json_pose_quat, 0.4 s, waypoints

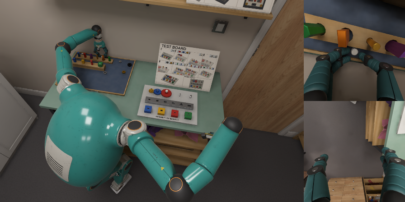R 272 -555 1013, 0 0 -100, 89 46 0, 126, tips 0 -75 146, 12 74 147, -12 74 147. L 555 532 830, 1 1 -100, -61 79 0, 19, tips 0 18 144, 12 -18 146, -12 -16 145. Base. Camera -187 -487 1824, 50 33 -80, 60 -80 5
{"right": {"position": [0.272, -0.555, 1.013], "rotation": [0.001, -0.521, -0.854, -0.001], "gripper": 0.126, "thumb": [0.000, -0.075, 0.146], "index": [0.012, 0.074, 0.147], "middle": [-0.012, 0.074, 0.147]}, "left": {"position": [0.555, 0.532, 0.830], "rotation": [0.004, -0.324, 0.946, 0.002], "gripper": 0.019, "thumb": [0.000, 0.018, 0.144], "index": [0.012, -0.018, 0.146], "middle": [-0.012, -0.016, 0.145]}, "base": [0.000, 0.000, 0.000]}

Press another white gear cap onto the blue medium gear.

{"left": {"position": [0.554, 0.532, 0.831], "gripper": 0.025, "thumb": [0.000, 0.021, 0.145], "index": [0.012, -0.020, 0.146], "middle": [-0.012, -0.021, 0.147]}, "base": [0.000, -0.001, -0.001]}
